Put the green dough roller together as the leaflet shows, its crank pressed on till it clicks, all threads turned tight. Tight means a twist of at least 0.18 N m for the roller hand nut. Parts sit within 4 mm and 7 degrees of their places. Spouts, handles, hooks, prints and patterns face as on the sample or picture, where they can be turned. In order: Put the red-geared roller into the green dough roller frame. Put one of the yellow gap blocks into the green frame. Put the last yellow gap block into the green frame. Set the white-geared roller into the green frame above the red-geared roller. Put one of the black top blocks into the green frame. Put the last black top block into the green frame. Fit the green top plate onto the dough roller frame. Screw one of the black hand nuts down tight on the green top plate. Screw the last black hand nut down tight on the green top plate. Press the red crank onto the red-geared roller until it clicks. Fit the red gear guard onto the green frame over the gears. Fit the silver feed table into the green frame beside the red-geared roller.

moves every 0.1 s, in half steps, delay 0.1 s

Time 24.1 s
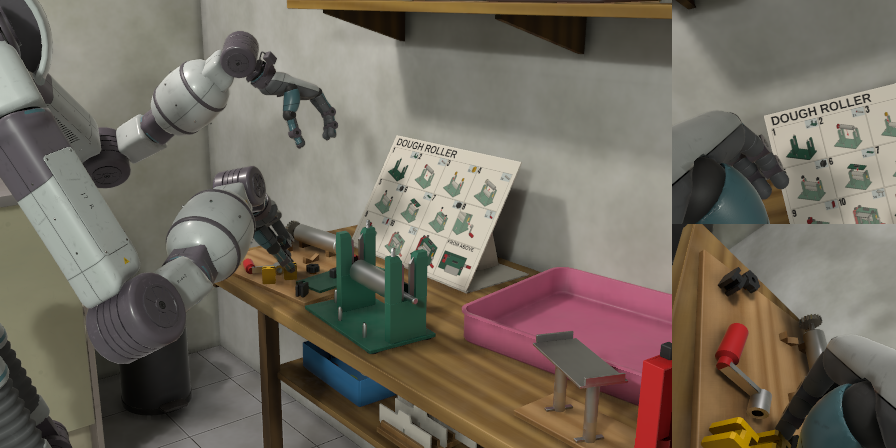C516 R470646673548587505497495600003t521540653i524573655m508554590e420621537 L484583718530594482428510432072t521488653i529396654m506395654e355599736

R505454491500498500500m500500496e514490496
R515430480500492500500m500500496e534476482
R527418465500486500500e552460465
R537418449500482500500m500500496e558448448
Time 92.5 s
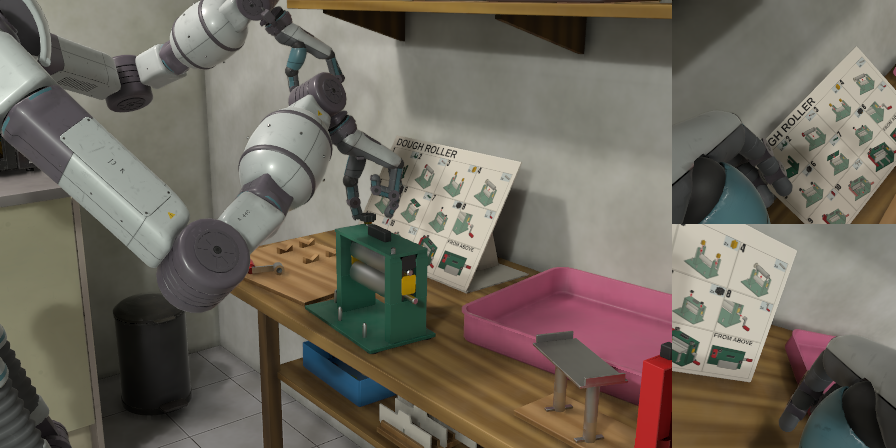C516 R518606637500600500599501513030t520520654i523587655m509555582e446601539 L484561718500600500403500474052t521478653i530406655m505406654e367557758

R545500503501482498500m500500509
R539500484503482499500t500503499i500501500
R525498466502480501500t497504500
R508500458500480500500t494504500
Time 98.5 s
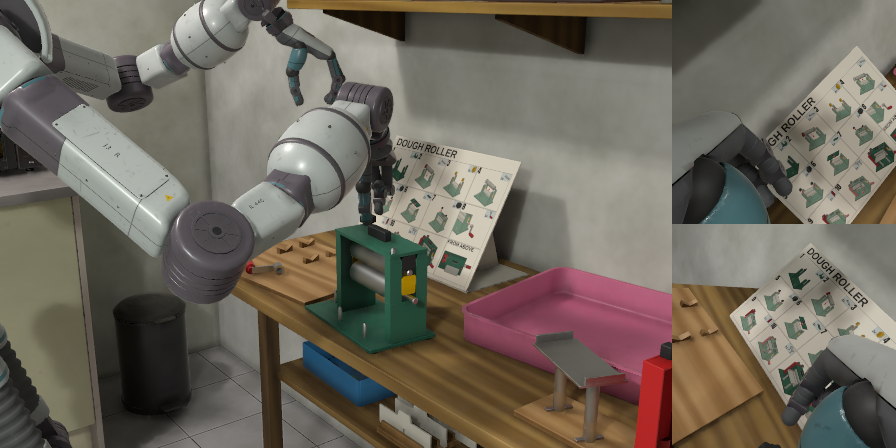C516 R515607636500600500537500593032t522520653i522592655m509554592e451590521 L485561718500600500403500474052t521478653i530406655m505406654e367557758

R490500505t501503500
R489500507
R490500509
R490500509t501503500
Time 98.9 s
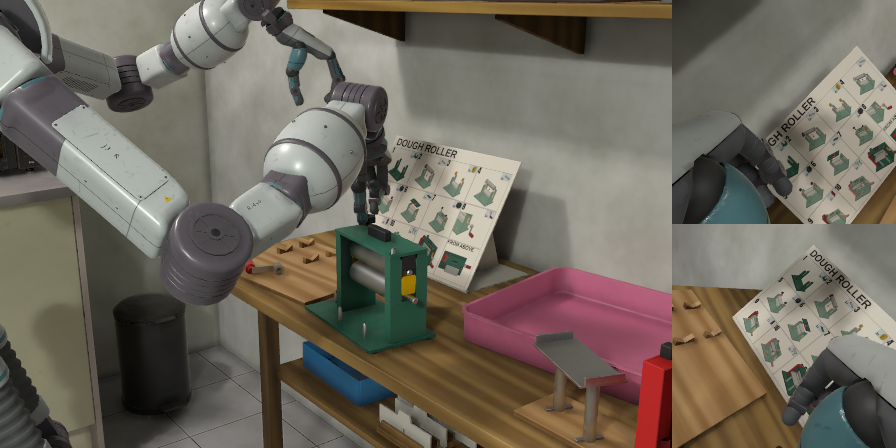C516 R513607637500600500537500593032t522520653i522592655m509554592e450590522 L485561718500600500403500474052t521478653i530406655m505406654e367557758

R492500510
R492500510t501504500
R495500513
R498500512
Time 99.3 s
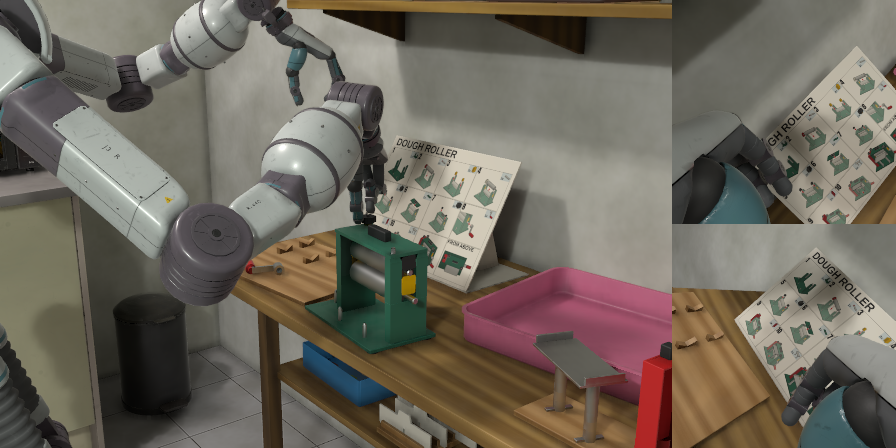C516 R511607639500600500537500593032t522521654i522592655m509554592e450591523 L485561718500600500403500474052t521478653i530406655m505406654e367557758

R498500512
R500500513t500504500
R502500513t499504499
R504500512
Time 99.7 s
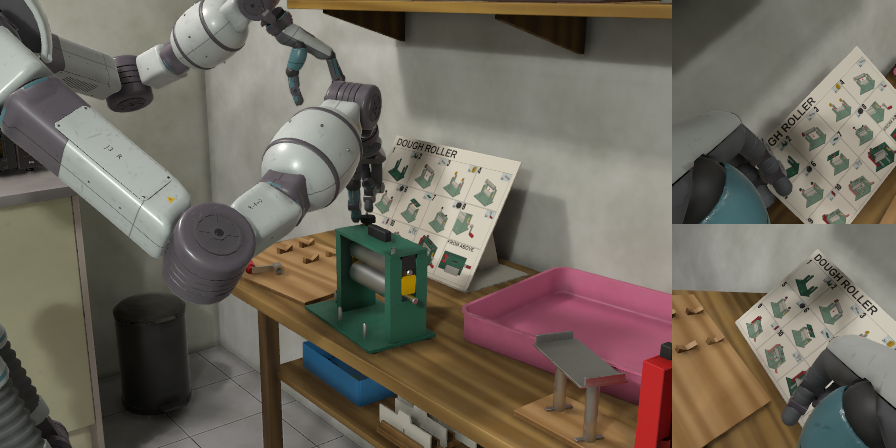C516 R511607641500600500537501593031t523521654i522592655m509554592e451591524 L484561718500600500403500474052t521478653i530406655m505406654e367557758

R504500512t498504499
R504500512
R507500511
R511500510t497506500
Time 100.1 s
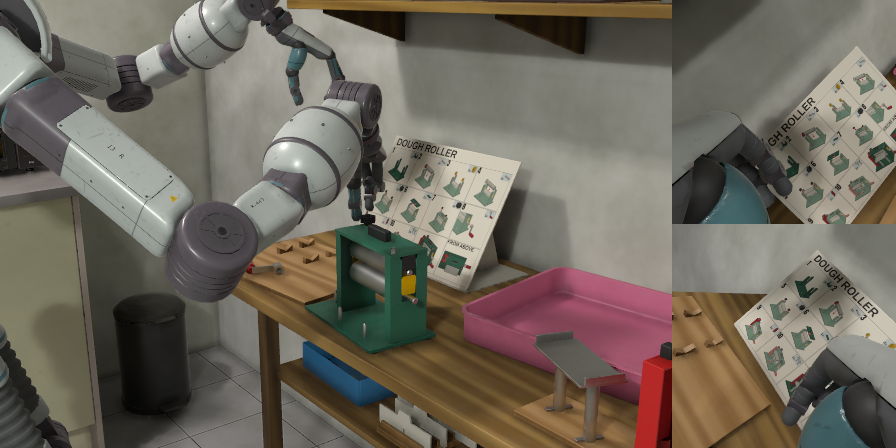C516 R511607643500600500537501593032t523520653i522592655m509554592e451591526 L484561718500600500403500474052t521478653i530406655m505406654e367557758

R500500500t497506499
R498502495t496508499
Rt496505499
hold
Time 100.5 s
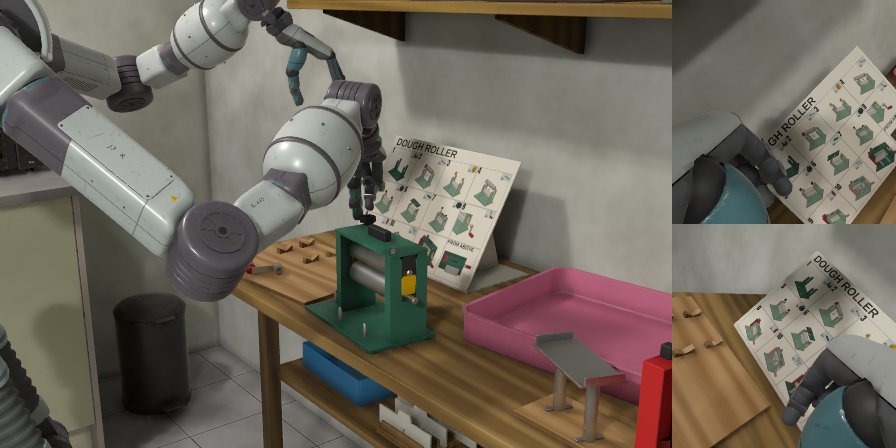C516 R511607644500600500537500593028t522524653i522592655m509554592e452591527 L484561718500600500403500474052t521478653i530406655m505406654e367557758

hold
Rt497501500
R498502499500496500500
R480504497500484500500t496500500
R467506491500472500500t497499500
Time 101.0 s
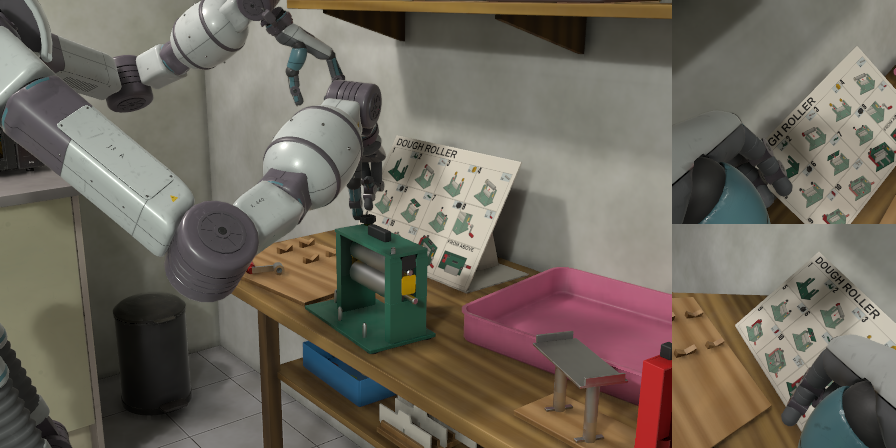C516 R510607644500600500535500594028t521525653i522592655m509554592e452591527 L484561718500600500403500474052t521478653i530406655m505406654e367557758

R473504474500464500500t500498500
R489500458500464500500t502498500
R508498452500464500500t503500500
R523500457500464500500
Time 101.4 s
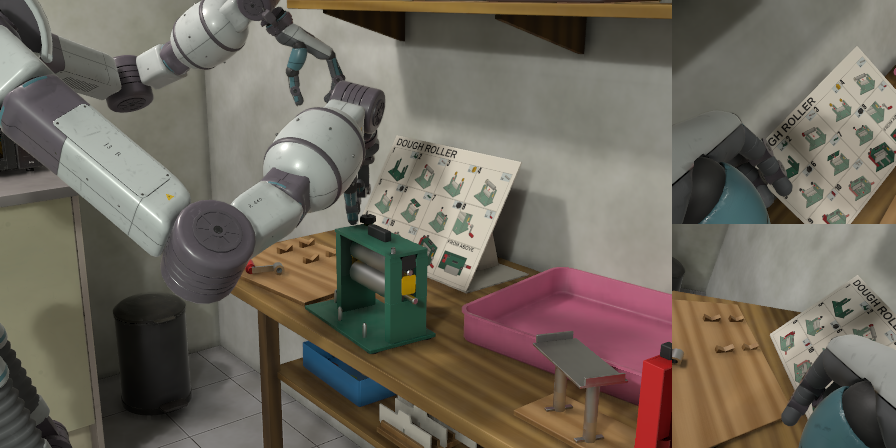C516 R506607637501600499512501599030t520523653i522592655m509554592e451590522 L484561718500600500403500474052t521478653i530406655m505406654e367557758

R537498473500464500500
R540500489499468502500
R526500498499480502500
R511500500
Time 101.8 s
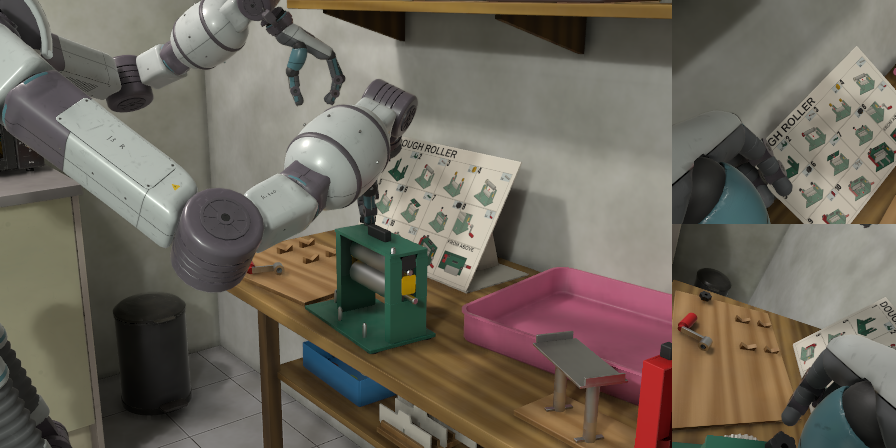C516 R513607633500600500486500599029t521524653i522592655m509554592e455585523 L485561718500600500403500474052t521478653i530406655m505406654e367557758

R500498500500500500500
hold
hold
Ri500498499
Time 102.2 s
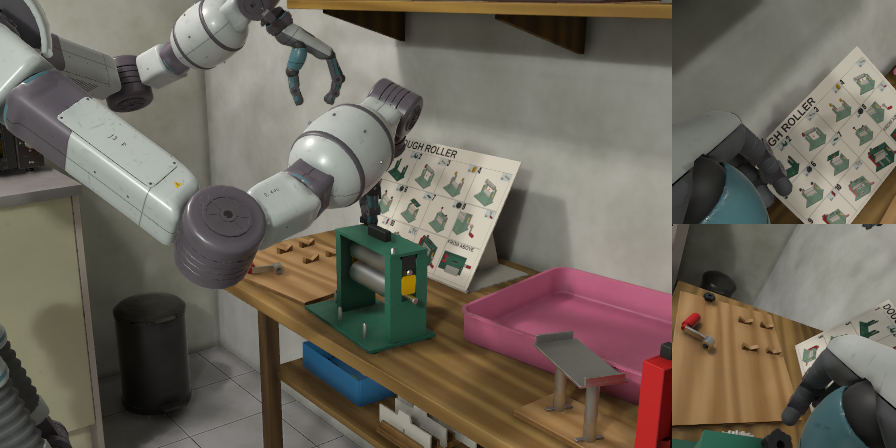C516 R513607632500600500486500599029t521524653i522592655m509554592e455585523 L484561718500600500403500474052t521478653i530406655m505406654e367557758

Rt500503500i501495500
R500502500t500505500i501495500
Ri500496500
Rt500504500i500495500
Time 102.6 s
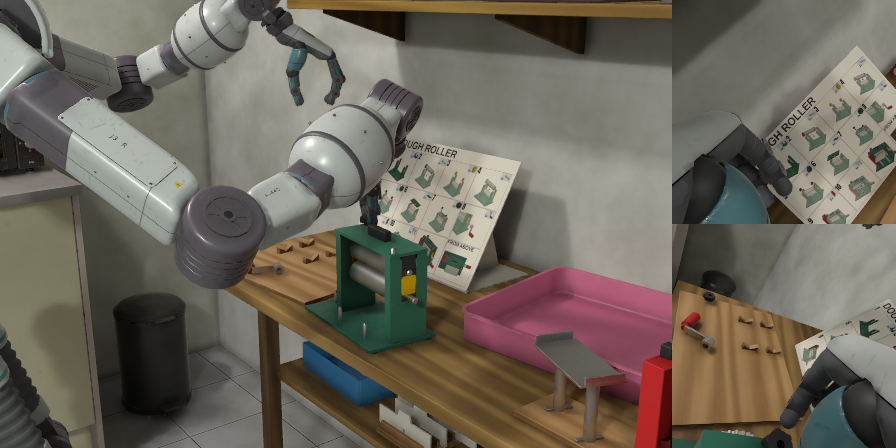C516 R513607633500600500486500599023t522527653i523588655m509554592e455585523 L485561718500600500403500474052t521478653i530406655m505405654e367557758

Rt500503500i500495500
Rt500503500i501495500
Rt500503500i501495500
Rt500504500i501495500
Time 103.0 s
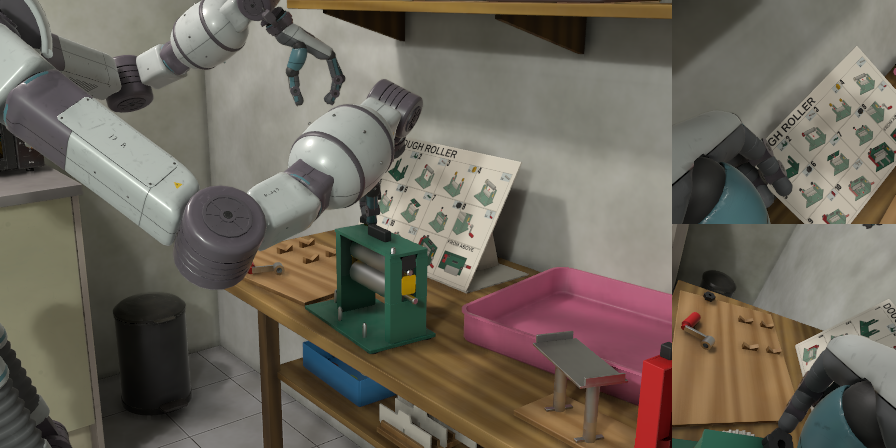C516 R513607633500600500486500599016t522531653i523582655m509554592e455585523 L485561718500600500403500474052t521478653i530406655m505406654e367557758

Ri500495500
Rt500504500i499500500
Rt500504500
Rt500504500i500501500
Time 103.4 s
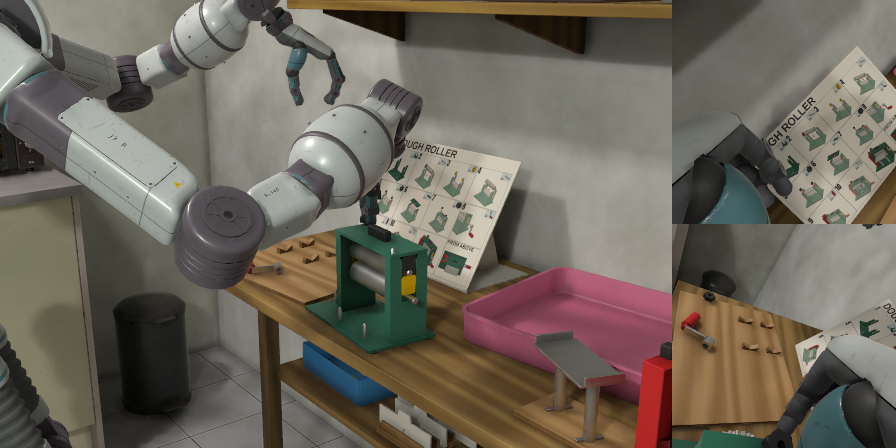C516 R513607633500600500486500599012t522534653i523580655m509554592e455585523 L484561718500600500403500474052t521478653i530406655m505406654e367557758

Rt500502499i501494499
Rt500506498i502489497m500500497
Rt500507498i502488497m500499496
Rt500508498
Rm500500496
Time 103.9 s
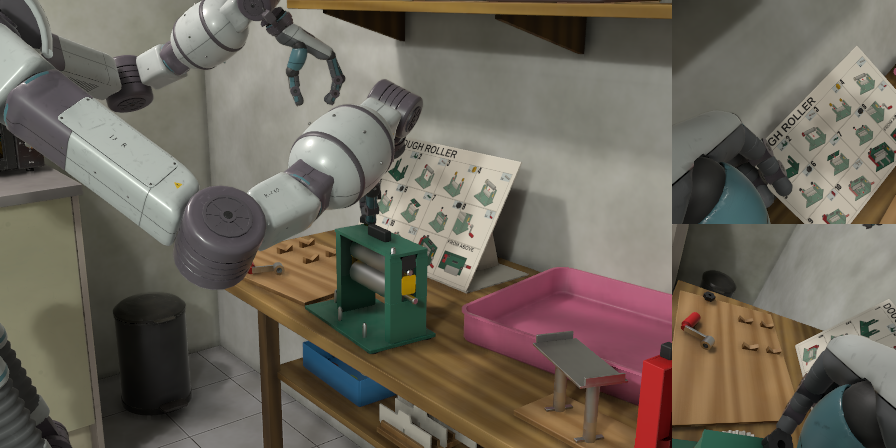C516 R513607633500600500486500599010t522536653i524578655m509554589e455585523 L485561718500600500403500474052t521478653i530406655m505406654e367557758

R501500498m500500496
Rm500500496
R501502498m500500496
Rt500510498i501488497m500500496
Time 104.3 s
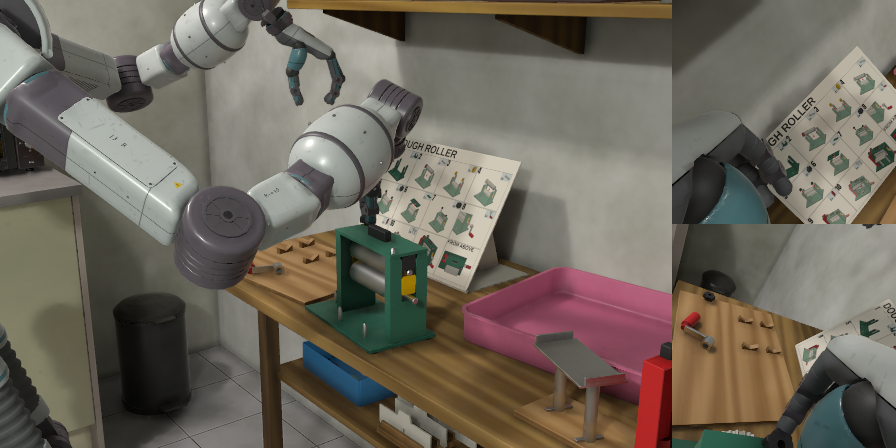C516 R513607633500600500486500599009t522536653i524578655m509554585e455585523 L485561718500600500403500474052t521478653i530406655m505406654e367557758

Rt501512497i502486496m500500496
R501502498500510500500t501514496i502484495
R503502499500526500500t501516496i503482495m500501498
R501502498500536500500t501518495i503480494m500501498
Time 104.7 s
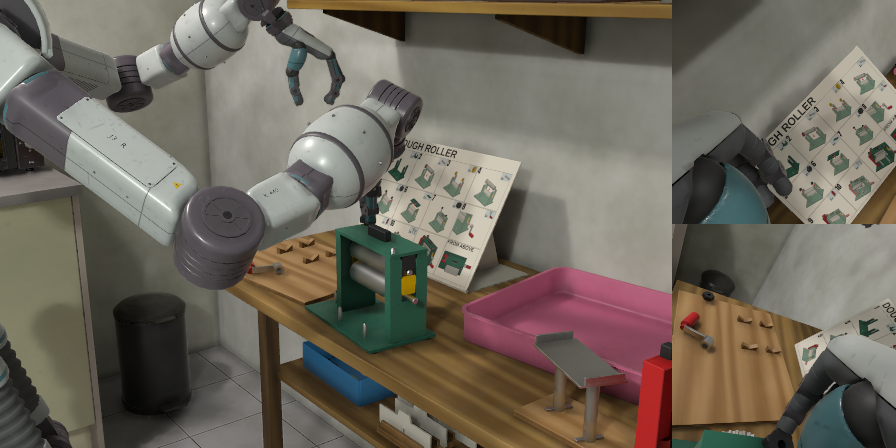C516 R513607633500600500489500599009t522537653i523578655m509554581e455585523 L484561718500600500403500474052t521478653i530406655m505405654e367557758

R501502498500540500500i504480493m500502498
R503502499500542500500t502518495
R503502499500542500500t503518495i503480493
R501502498500540500500
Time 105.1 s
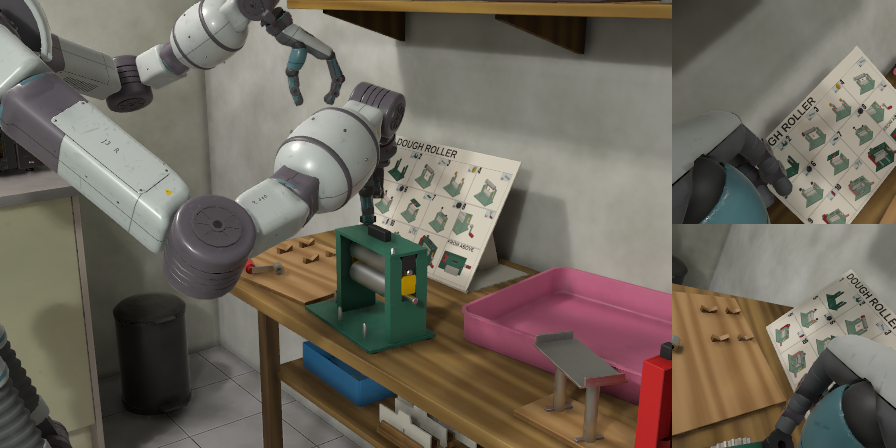C516 R513607633500600500516500599009t521537653i525577655m509556578e452587519 L484561718500600500403500474052t521478653i530406655m505406654e367557758

R501502498500540500500
R501502498500540500500
R501502498498542499500t504519494
R503502499498542499500
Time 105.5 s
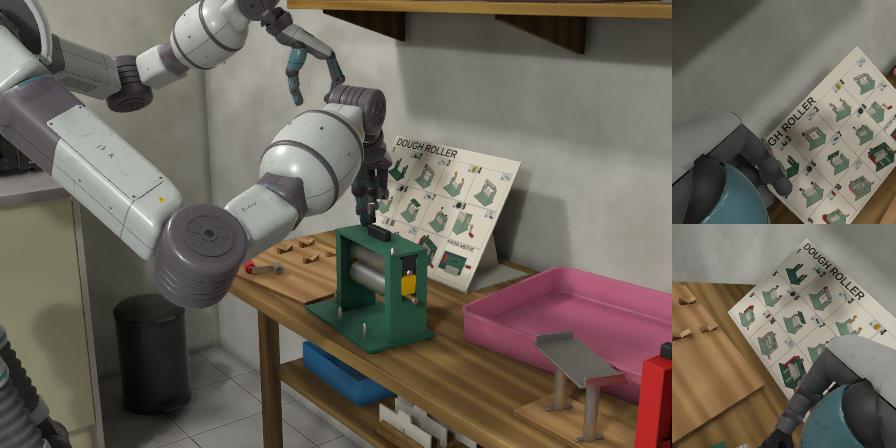C516 R513607633499600500544500590009t520537653i524577654m509556578e449590517 L484561718500600500403500474052t521478653i530406655m505406654e367557758

R503502499500540500500
R501502498500540500500
R501502496498542499500t506520495
R501502496498542499500
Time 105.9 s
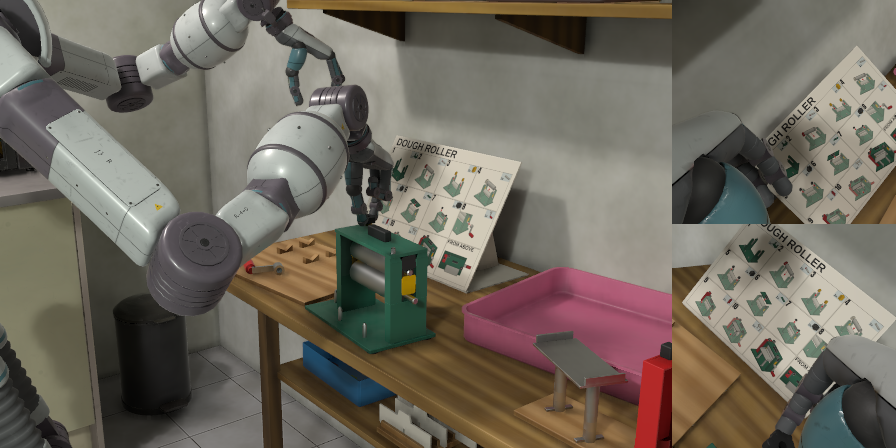C516 R513607633499600500568500573009t519537652i524577654m509556578e447593519 L484561718500600500403500474052t521478653i530406655m505406654e367557758

R503502497498542499500t508519495
R501502496498542499500
R501504496498542499500
R501504498500542500500
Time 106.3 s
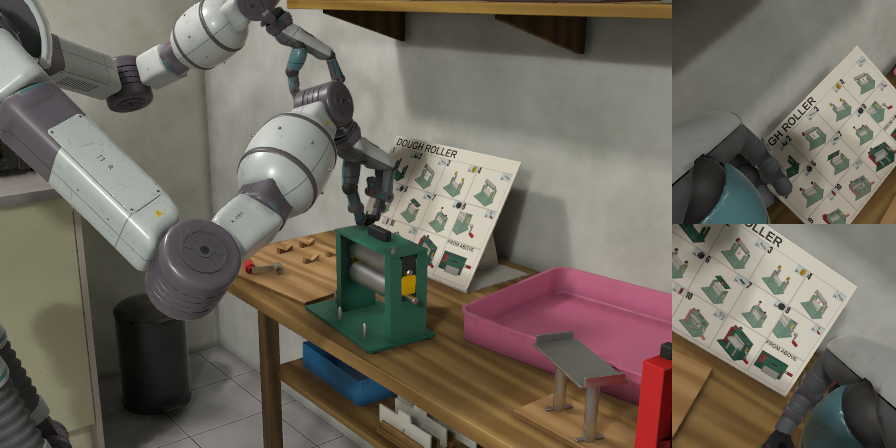C516 R513607632500600500586500551009t518536653i525577655m509556578e445597523 L484561718500600500403500474052t521478653i530406655m505406654e367557758

R501504496497542501500t511520494i502482494
R501504496497536501500
R501502496498526499500
R501502498498518499500t513521494
